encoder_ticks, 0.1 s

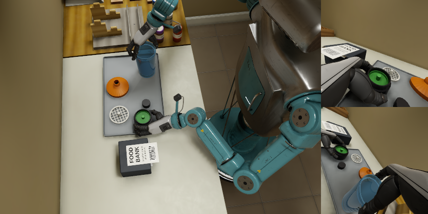R joints 96 59 -84 119 64 -65 45, 518 -208 149, 0 0 -100, 94 34 0, 87, tips 15 -7 124, 21 98 127, 4 91 125. L joints 36 22 -56 109 -16 -66 125, 557 34 33, 51 -64 -58, -78 -63 0, 68, tips 15 -6 124, 21 -89 125, 4 -90 125. Torso joints 261. Base. Camera 563 512 1119, -7 -43 -90, -99 15 0
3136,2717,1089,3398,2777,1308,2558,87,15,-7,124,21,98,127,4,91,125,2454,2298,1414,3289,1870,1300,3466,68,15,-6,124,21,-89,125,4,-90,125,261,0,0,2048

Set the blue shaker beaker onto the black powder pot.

3137,2717,1089,3397,2780,1307,2557,69,17,40,123,20,73,129,4,76,123,2455,2298,1415,3289,1870,1300,3466,52,18,-51,114,20,-59,121,4,-74,123,261,0,0,2048
